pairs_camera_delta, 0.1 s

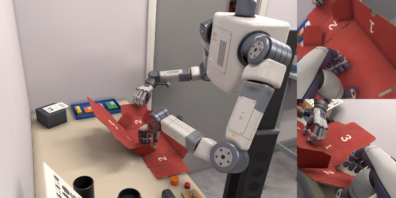R -34 39 1456, -26 95 -16, -30 -23 -93, 49, tips 16 14 125, 21 78 126, 4 78 125, -12 79 122, -28 80 109. L 13 210 1225, -5 91 41, 36 40 -85, 44, tips 15 -19 124, 21 -78 125, 4 -77 125, -12 -78 121, -27 -80 109. Base. Camera 710, 4 -91 -41

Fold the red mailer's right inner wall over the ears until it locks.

R: position x=+6 y=-14 z=-33 rotation rx=+4.5 ry=-5.7 rz=-4.6 grip=-2 thumb thumb_x=-1 thumb_y=+2 thumb_z=+0 index index_x=-1 index_y=+1 index_z=+0 middle middle_x=+0 middle_y=+0 middle_z=+0 ring ring_x=+0 ring_y=+0 ring_z=+0 little little_x=+0 little_y=+0 little_z=+0 | L: position x=+2 y=+15 z=+2 rotation rx=-0.4 ry=+0.2 rz=-0.4 grip=+1 thumb thumb_x=+0 thumb_y=+2 thumb_z=+1 index index_x=+0 index_y=+2 index_z=+0 middle middle_x=+0 middle_y=+0 middle_z=+0 ring ring_x=+0 ring_y=+1 ring_z=+0 little little_x=+0 little_y=+0 little_z=+0 | base forward=+0 left=+0 turn_left=+0.0
